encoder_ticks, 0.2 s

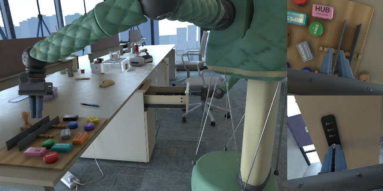R joints 3 63 -71 115 -102 -49 48, 450 -250 605, 87 49 0, 0 0 -100, 4. L joints 70 104 -90 88 80 -75 -73, 394 1001 855, -14 24 -96, 87 49 0, 14. Torso joints 636. Base. Camera -412 1295 1140, 64 -71 -29, -75 -66 -5
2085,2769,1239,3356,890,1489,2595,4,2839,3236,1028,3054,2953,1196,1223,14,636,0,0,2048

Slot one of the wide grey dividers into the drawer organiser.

2084,2769,1239,3356,890,1487,2595,0,2833,3220,1029,3005,2955,1204,1191,14,637,0,0,2048
